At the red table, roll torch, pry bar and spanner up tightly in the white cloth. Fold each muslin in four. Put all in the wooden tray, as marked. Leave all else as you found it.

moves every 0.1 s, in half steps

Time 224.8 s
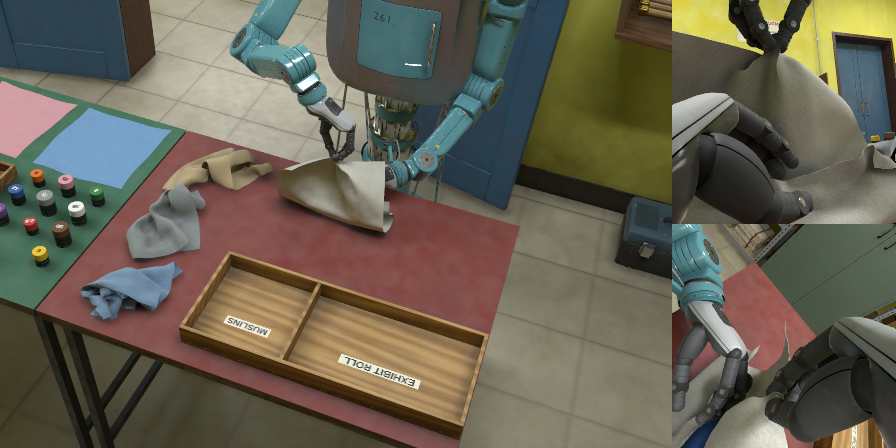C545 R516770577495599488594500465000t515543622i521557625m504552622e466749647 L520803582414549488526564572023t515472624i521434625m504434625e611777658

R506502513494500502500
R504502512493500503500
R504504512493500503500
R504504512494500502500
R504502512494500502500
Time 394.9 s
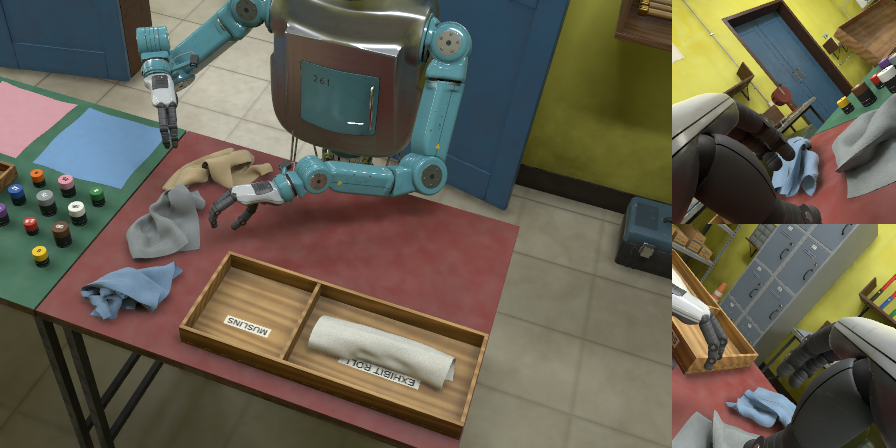C545 R426765578513591460517459410063t515508625i521586626m504585625e411783668 L456798546443579478570561537044t515484625i521426625m504424626e568790586

R485494535496488508500t500504500i500498500m500499500 L445536518487516503500t500495500i500504500m500505500
R489496527498492507500t500502500m500498500 L453532509491510502500t500495500m500504500
R491498520500496503500t500504500i500496500m500497500 L460526501t500497499i500502499m500501499
R493498516t500500499i500500499m500499500 L468524495t500499500i500501500m500501500
R494500512t500505500i500498500m500499500 L474522493t500497500i500501500m500501500e472484494
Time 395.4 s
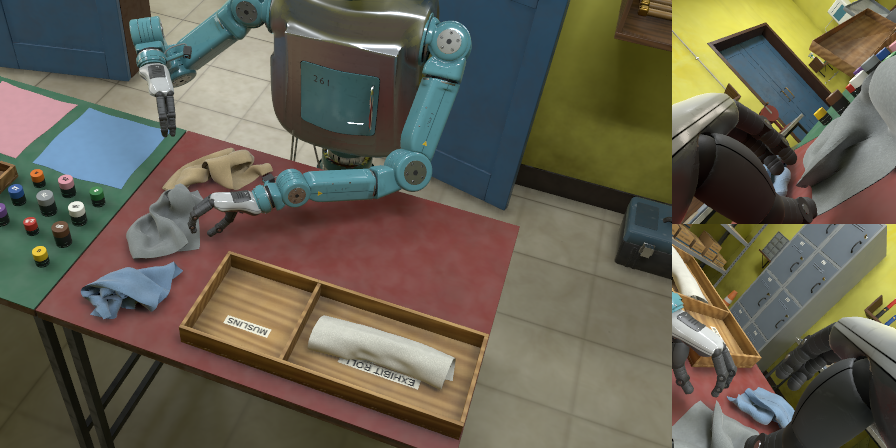C545 R423763585511591459524458413057t515511624i521583625m504582625e411783673 L444806548440577478572564527033t515478624i521430625m504429625e559787586

R496500508t500502500i500497500m500498500 L478518492t500492499i500504500m500503500e478484492
R498500507t500505500i500496500 L484514493t500499500i500499500m500501500e482488494
Rt499500500i500499500m500499500 L490508498i500499500e490494498
Rt499500500i500499500 L497502500
Rt500499500
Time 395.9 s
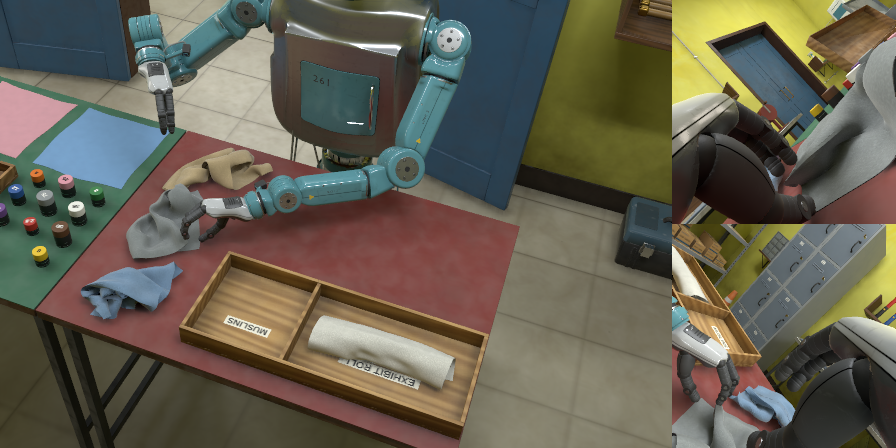C545 R423763587511591459524458413052t515514624i521580625m504581625e412783674 L440809547440577478572564527031t515476624i521430625m504430625e555784584

hold
hold
L497500500
L492500496
L485500494
L479500494e480482491
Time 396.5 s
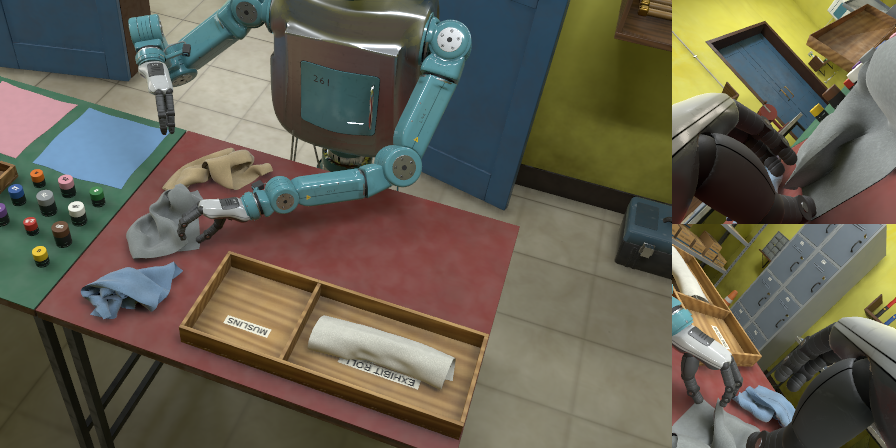C545 R423763587511591459524458413052t515513624i521580625m504581625e412783674 L438809546440577478572564527031t515477624i521430625m504430625e553783584

L478502492e477480490
L478502492e475480494
L477500493e472478497
L477500490e472478497
L481502492497500500500e475480497
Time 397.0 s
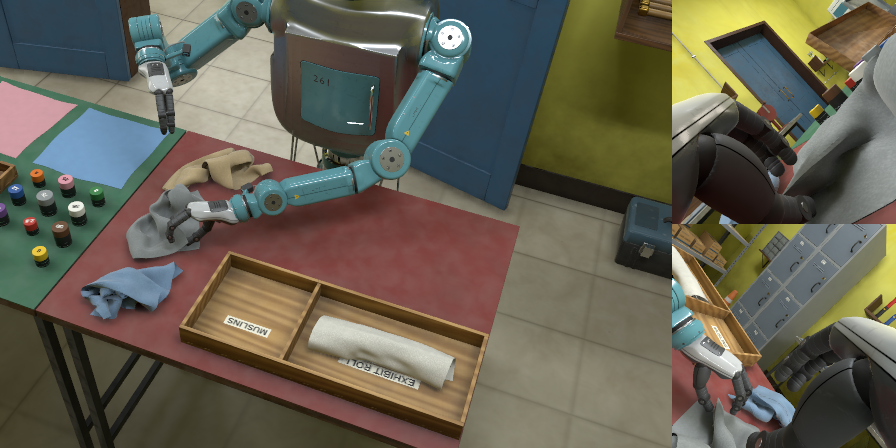C545 R423763587511591460524458413052t515513624i521580625m504581625e412783674 L432809544440577478572564527031t515477624i521430625m504430625e546777582

L485502494e482486499
L492500496500500500500e490490500
L497500500
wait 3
Lt500499500
Lt500495499i500502500m500501500
Lt500496500i500503500m500503500
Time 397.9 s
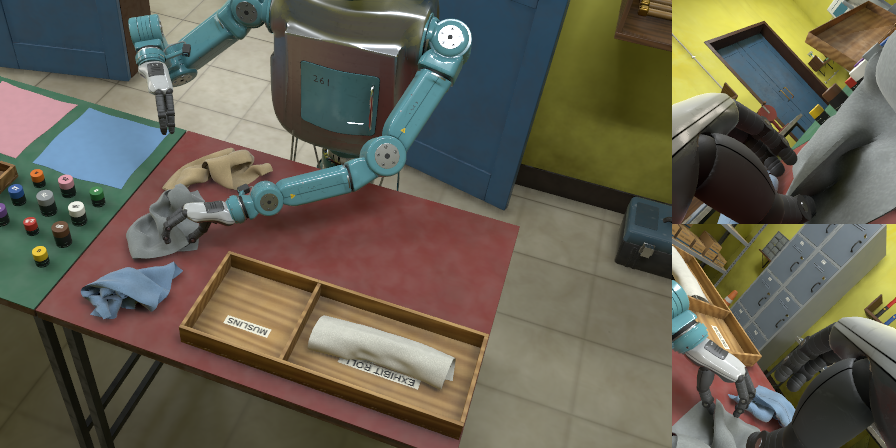C545 R423763587511591459524458413052t515513624i521580625m504581625e412783674 L430809543440577478572564527028t515474624i521431625m504431625e544775582

Li500501500m500501500
Lt500501500
Lt500499500i500501500m500501500
Lt500494498i500504499m500503499
Lt500497500i500502500m500503500
Lt500499500m500501500
Lt500496500i500503500m500501500
Lt500500501i500502500m500502500
Lt500499500i500501500m500501500
Lt500502500
Lt500501500i500501500m500501500
Lt500498500i500503500m500503500
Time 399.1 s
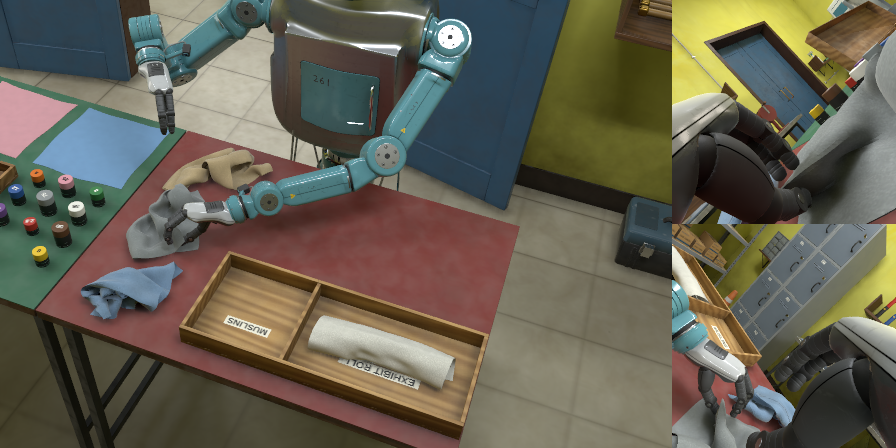C545 R423763587511591459524458413052t515513624i521580625m504581625e412783674 L430809543440577478572564527018t515469624i521437625m504437625e544775582

Li500501500m500501500
Lt500501500i500499500
Lt500499500i500501500m500501500
Lt500494498i500504499m500502499
Lt501488497i500508498m500504499
Lt500500501i500501500m500501500
Lt500501500i500499500
Lt500497499i500502500m500502500
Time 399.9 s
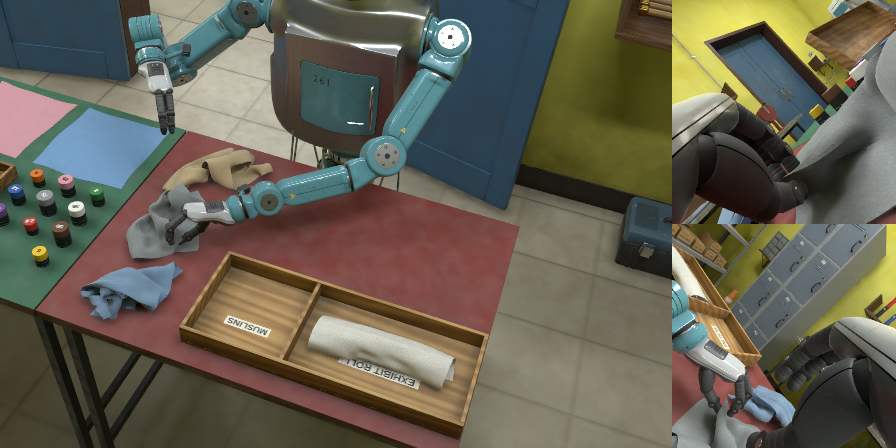C545 R423763587511591459524458413052t515513624i521580625m504581625e412783674 L430809543440577478572564527009t516464623i521441624m504439625e544775582

Lt500503501i500498501m500500501
Lt499502501i500500501m500502500
Lt500502501m500501500
Lt500493498i500504499m500503499
Lt500501500i500500501m500500501
Lt500500501i500501500m500500501
L499500498t500497499i500503499m500501499
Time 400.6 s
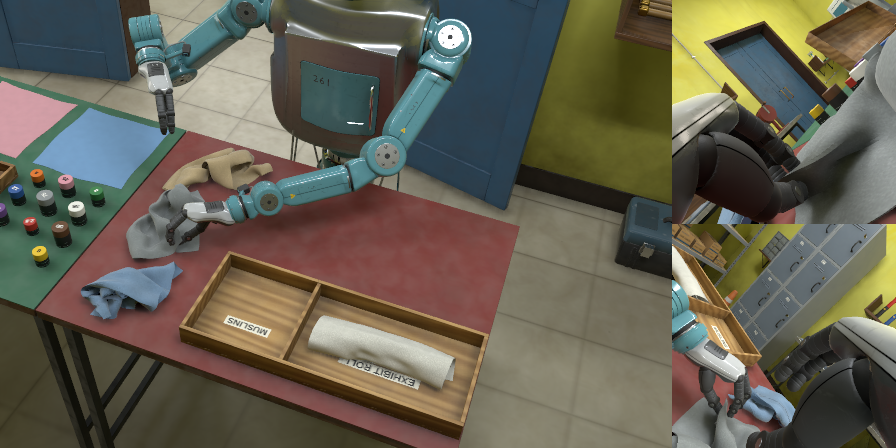C545 R423763587511591459524458413052t515513624i521580625m504581625e412783674 L430809543440577478572564527007t515463624i521442625m504441626e544775582

Lt501489497i499508497m500504498
Lt501487496i499508497m500505498
hold
hold
Li500507498m500503499
hold
Lm500504499
Lt501490496i500508497
hold
Lt501489496
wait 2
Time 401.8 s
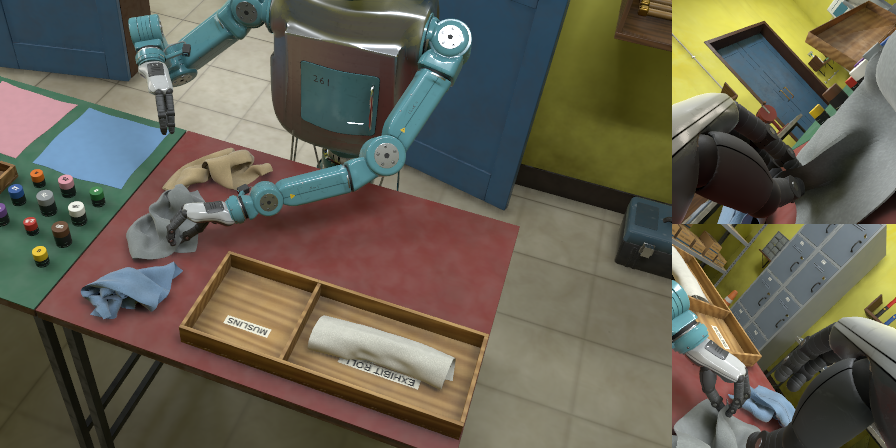C545 R423763587511591459524458413052t515513624i521580625m504581625e412783674 L430809543440577478572564527000t515459623i521446624m504445625e543775582

L501490502
L504480502500498497500
L507472502503496495500e515492483
L508470504504496492500e517484476
L508466504502494493500e514478473
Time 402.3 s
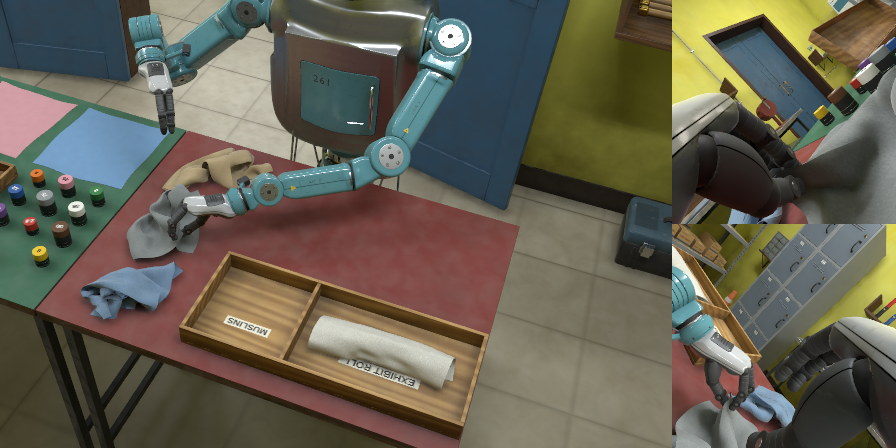C545 R423763587511591459524458413052t515513624i521580625m504581625e412783674 L431804543443579478573561529000t515459623i521446624m504445625e546773579

L507466505502494493500e513474472
L508462504504496492500e510470471
L508462504504496492500e509464470
L508462504504496492500e508458468
L511460504504494492500e508454468
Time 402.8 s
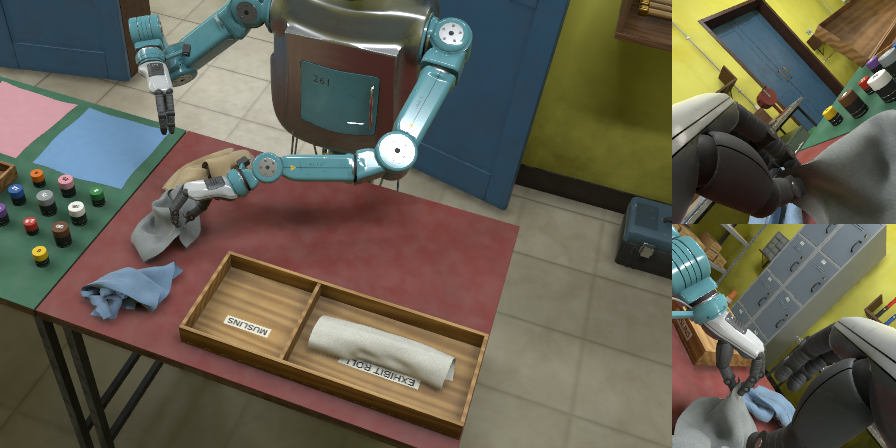C545 R423763587511591459524458413052t515513624i521580625m504581625e412783674 L434794545449583477576555534000t515459623i521446624m504445625e549765571

L515452503504492492500e509446467
L518444503504490492500e510442468
L522440505507490492500e510440471
L524438504507488492500e510446477
L524434504505488491500
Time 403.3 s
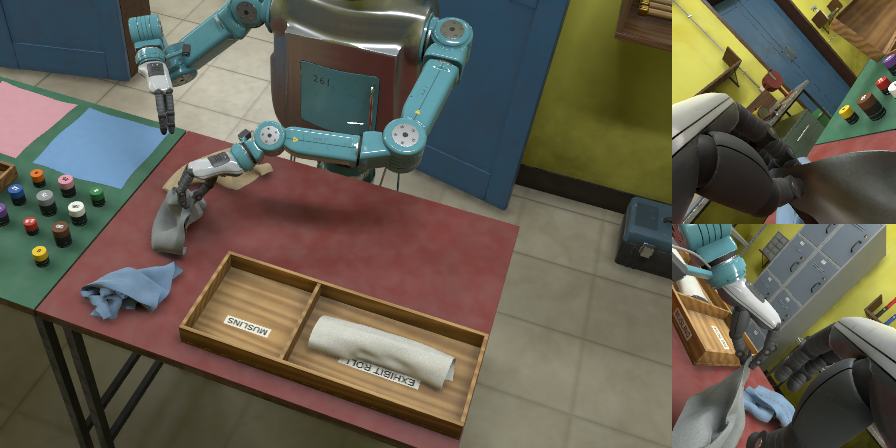C545 R423763587511591459524458413052t515513624i521580625m504581625e412783674 L439780546457587477576548544000t514459623i521446624m504445625e552751564

L525436506505488491500
L525434506505488491500
L524434504507488492500
L524434504505490493500
L525436503504490492500e501450492
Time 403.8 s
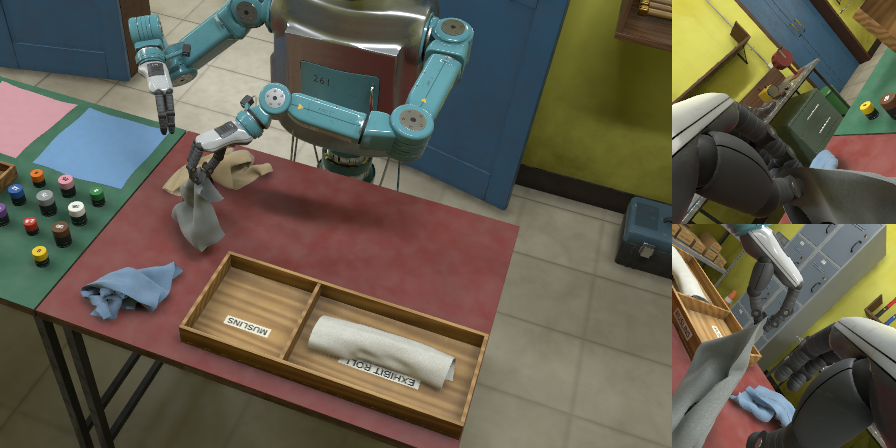C545 R423763587511591459524458413052t515513624i521580625m504581625e412783674 L446763547466591477574541554000t514458623i521446624m504445625e553740561

L528436503505488491500e501446494
L528436503505488491500e502450496
L535436502505488493500e509456495
L541438500503486495500
L546438499505486496500
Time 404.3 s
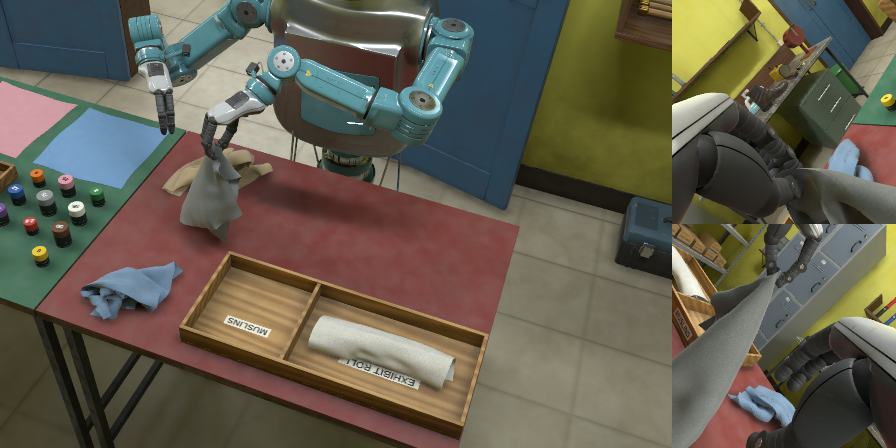C545 R423763587511591459524458413052t515513624i521580625m504581625e412783674 L455746547475594478570534563000t514458623i521446624m504445625e555728559

L548440502505486496500
L551442500503486497500
L550440498503486497500
L550440498505486496500
L548440499503488495500e520454502
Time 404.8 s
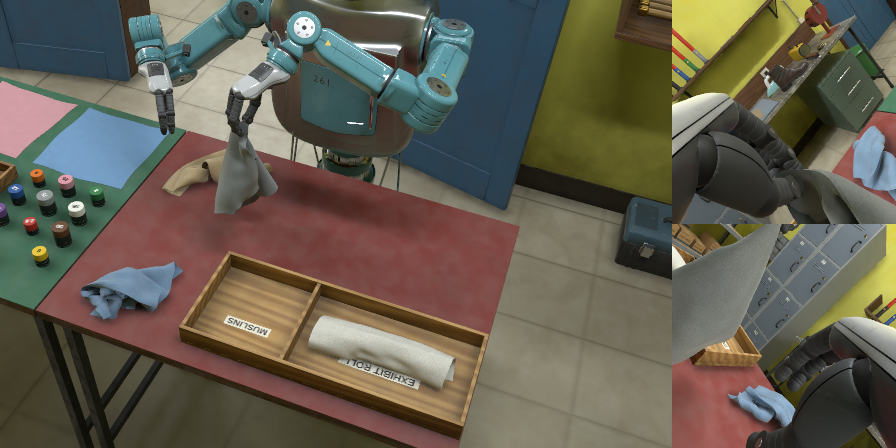C545 R423763587511591459524458413052t515513624i521580625m504581625e412783674 L469730548480596478562530573000t514458623i521446624m504445625e560719558

L551440500503488495500
L551440500503486497500
L550442498503486497500e528444509
L549444497503486495500e538430513
L550450495503486497500e541436516
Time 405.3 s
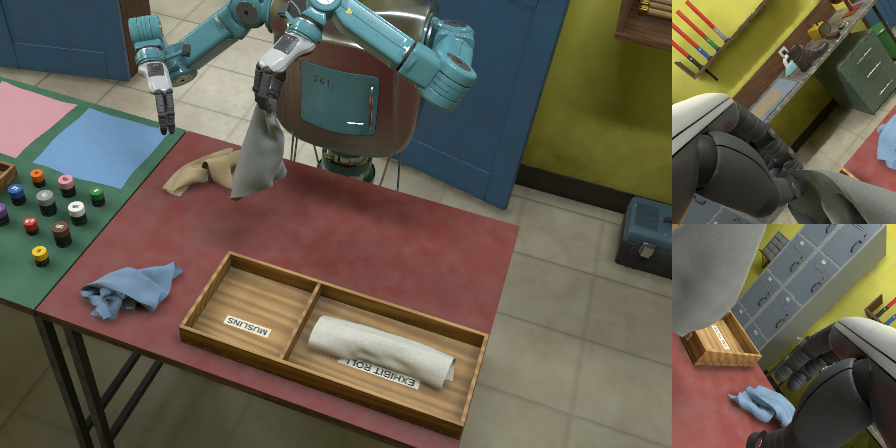C545 R423763587511591459524458413052t515513624i521580625m504581625e412783674 L482715547486597479553525581000t514458623i521446624m504445625e567705560

L550458495502488499500e537458511
L552468491502490499500e535478505
L551472490502490499500
L549476491500488500500
L547480491500488500500
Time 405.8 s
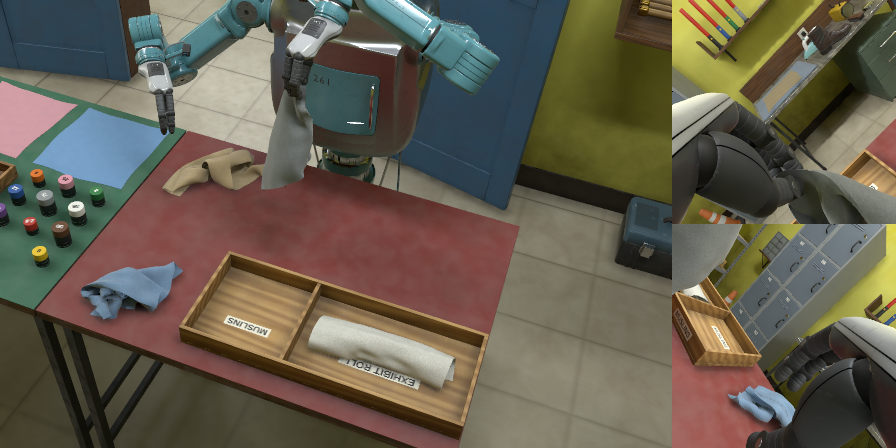C545 R423763587511591459524458413052t515513624i521580625m504581625e412783674 L496706545488597478545525586000t514458623i521446624m504445625e577698562

L541482490500492500500
L533486494500494500500
L519492498
L506496498500498497500
hold
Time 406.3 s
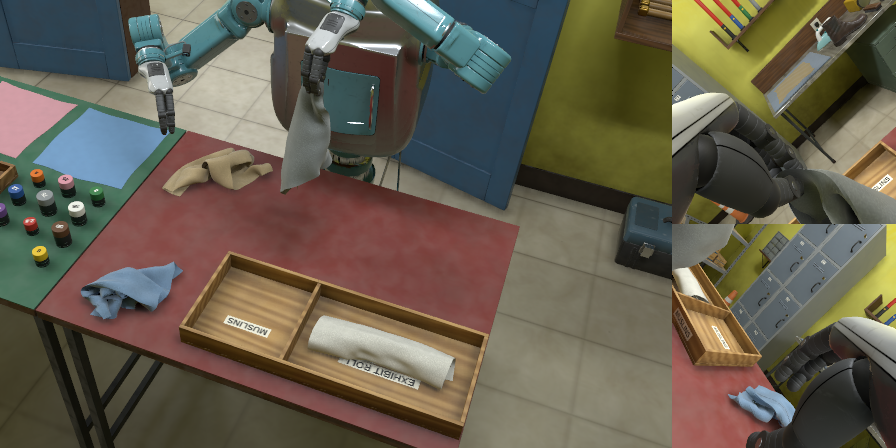C545 R423763587511591459524458413052t515513624i521580625m504581625e412783674 L503703544490597478540524588000t514458623i521446624m504445625e581697562

hold
hold
hold
hold
hold
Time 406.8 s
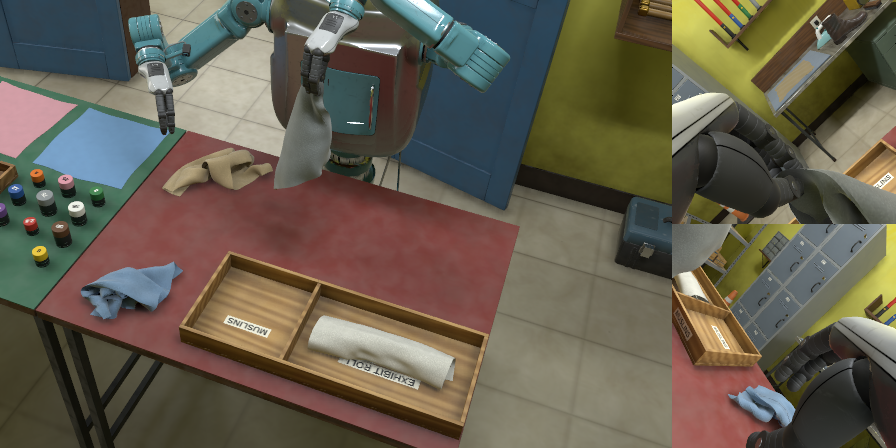C545 R423763587511591459524458413052t515513624i521580625m504581625e412783674 L503703544490597478540524588000t514458623i521446624m504445625e581697562

hold
hold
hold
hold
hold
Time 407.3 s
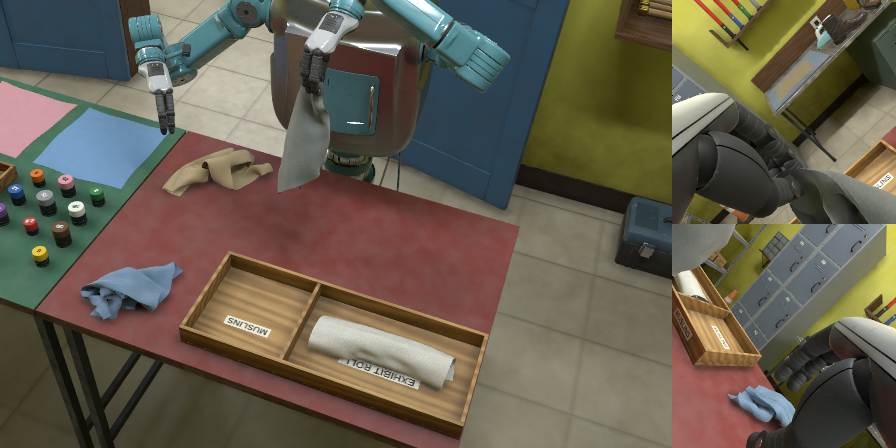C545 R423763587511591459524458413052t515513624i521580625m504581625e412783674 L503703544490597478540524588000t514458623i521446624m504445625e581697562

hold
hold
hold
hold
hold
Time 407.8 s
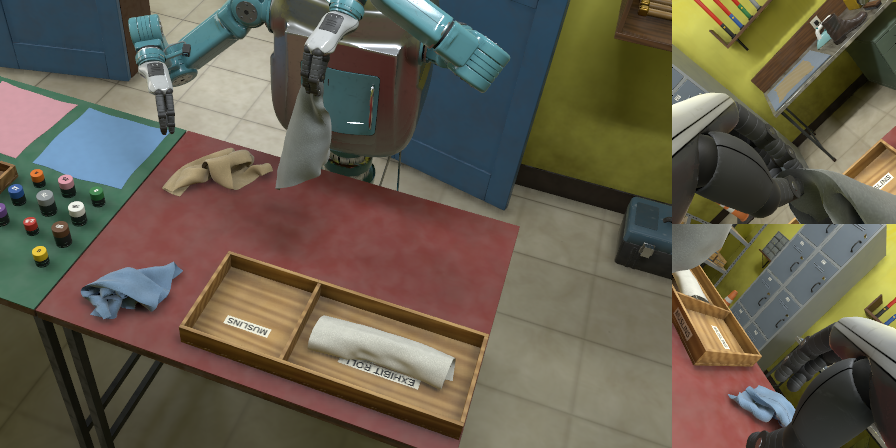C545 R423763587511591459524458413052t515513624i521580625m504581625e412783674 L503703544490597478540524588000t514458623i521446624m504445625e581697562

hold
hold
hold
hold
hold
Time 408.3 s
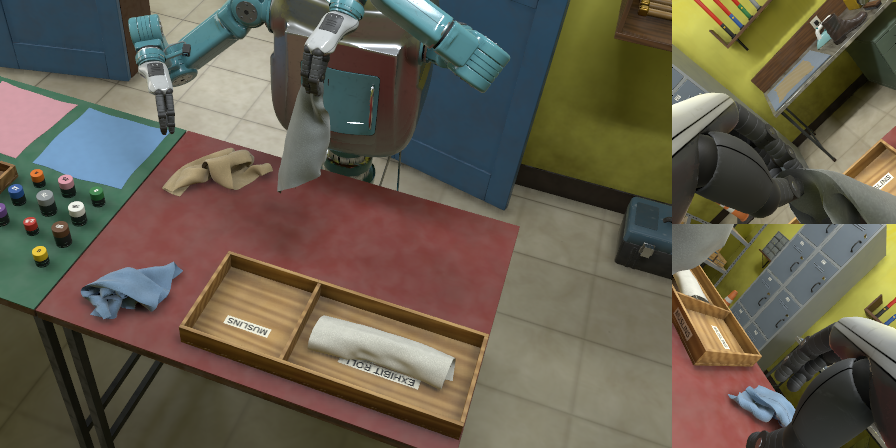C545 R423763587511591459524458413052t515513624i521580625m504581625e412783674 L503703544490597478540524588000t514458623i521446624m504445625e581697562

hold
hold
hold
hold
hold
